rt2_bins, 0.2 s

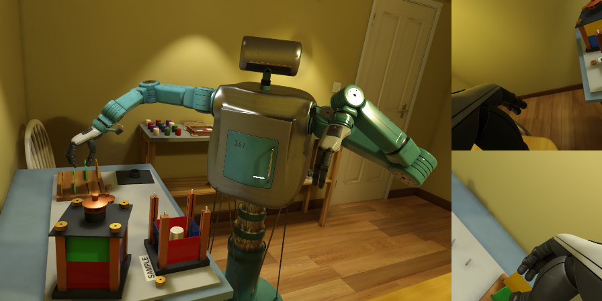R 414 -548 934, 7 -4 -100, 85 -53 7, 27, tips 15 26 125, 24 68 126, 6 68 126. L 379 285 1100, 0 0 -100, -100 0 0, 96, tips 15 12 123, 21 -106 124, 4 -106 125. Base. Camera 1226 361 1384, -88 -37 -29, -42 90 11

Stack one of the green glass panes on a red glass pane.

0 121 98 112 127 128 109 180 128 128 128 128 128 128 128 128 128 128 128 128 128 128 128 0 128 128 128 128 128 128 128 128 128 128 128 128
